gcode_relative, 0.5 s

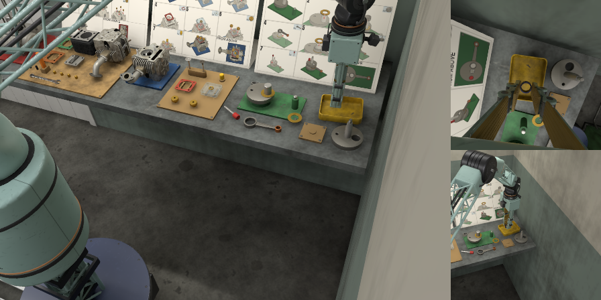R 679 -704 64, 1 0 -100, -99 -14 -1, 30. Camera -331 -835 906, 60 32 -73, 40 -91 -7

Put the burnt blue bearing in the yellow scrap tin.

G91 G1 X-0.2 Y0.1 Z-28.8 A0.1 B0.2 C0.0 S20.0
